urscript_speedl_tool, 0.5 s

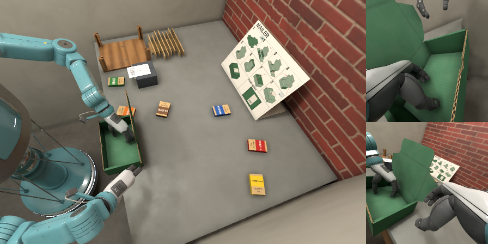R -170 697 172, -11 92 37, 73 -18 66, 49, tips 15 15 124, 21 79 125, 4 79 125. L -246 820 381, -5 99 -16, -92 2 39, 56, tips 16 -11 124, 21 -81 125, 4 -83 124. Base. Camera 1617, 4 87 50, 100 -5 0

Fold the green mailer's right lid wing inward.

speedl(in_tool([-0.056, 0.090, -0.027, -0.39, 0.19, 0.56]), a=5) # right
rq_move(123) # right
set_thumb([0.000, 0.000, 0.000]) # right
set_index([0.000, 0.000, 0.000]) # right
set_middle([0.000, 0.000, 0.000]) # right
speedl(in_tool([0.000, 0.000, 0.000, 0.00, 0.00, 0.00]), a=5) # left
rq_move(109) # left
set_thumb([0.000, 0.000, 0.000]) # left
set_index([0.000, 0.000, 0.000]) # left
set_middle([0.000, 0.000, 0.000]) # left
set_base([0.000, 0.000, 0.000])
